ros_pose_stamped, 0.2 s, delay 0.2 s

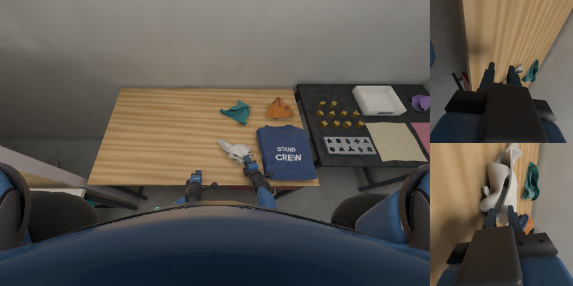R 438 -179 855, 82 17 -54, 53 11 84, 29. L 334 85 903, 67 -1 -74, 74 -2 67, 30. Base. Head 0 63. Camera 93 0 1743, 46 0 -89, 0 -100 0
right_pose: {position: {x: 0.4382, y: -0.1788, z: 0.8547}, orientation: {x: 0.554, y: 0.681, z: 0.370, w: 0.304}}
right_gripper: {position: 0.0285}
left_pose: {position: {x: 0.3343, y: 0.0848, z: 0.9031}, orientation: {x: 0.669, y: 0.651, z: 0.251, w: 0.254}}
left_gripper: {position: 0.0300}
base: {forward: 0.0000, left: 0.0000, turn_left: 0.000}
head: {pan: 0.001, tilt: 1.098}

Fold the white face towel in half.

right_pose: {position: {x: 0.4546, y: -0.1739, z: 0.8503}, orientation: {x: 0.554, y: 0.681, z: 0.370, w: 0.304}}
right_gripper: {position: 0.0256}
left_pose: {position: {x: 0.3342, y: 0.0847, z: 0.9031}, orientation: {x: 0.669, y: 0.651, z: 0.251, w: 0.254}}
base: {forward: 0.0000, left: -0.0001, turn_left: 0.000}
